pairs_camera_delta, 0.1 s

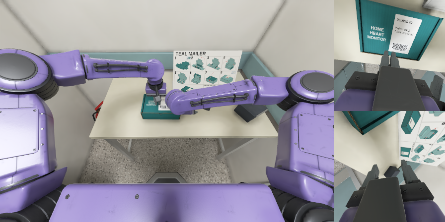R 143 -32 579, 50 0 86, 1 -100 0, 65. L -50 -51 616, 1 54 84, 100 1 -1, 8. Base. Head 0 55. Camera 609, 0 -57 -82

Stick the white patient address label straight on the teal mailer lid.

R: position x=+0 y=+0 z=+1 | L: position x=-59 y=-8 z=-15 rotation rx=+2.5 ry=-0.2 rz=+0.1 grip=+8 | base forward=+0 left=+0 turn_left=+0.0
